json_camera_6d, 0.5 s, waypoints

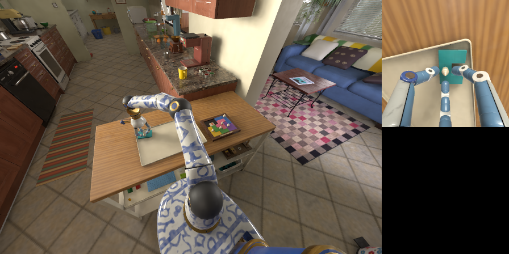R -324 38 866, 0 68 73, 32 -69 64, 30, tips 0 -23 147, 20 12 147, -20 11 146. Base. Camera 713, 0 -68 -74
{"arm": {"position": [-0.324, 0.038, 0.866], "rotation": [-0.946, -0.238, 0.219, 0.323, -0.694, 0.643], "gripper": 0.030, "thumb": [0.000, -0.023, 0.147], "index": [0.020, 0.012, 0.147], "middle": [-0.020, 0.011, 0.146]}, "base": [0.000, 0.000, 0.000]}

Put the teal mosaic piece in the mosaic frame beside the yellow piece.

{"arm": {"position": [-0.324, 0.050, 0.879], "rotation": [-0.945, -0.240, 0.221, 0.326, -0.693, 0.643], "gripper": 0.029, "thumb": [0.000, -0.023, 0.147], "index": [0.020, 0.011, 0.147], "middle": [-0.020, 0.011, 0.146]}, "base": [0.000, 0.000, 0.000]}
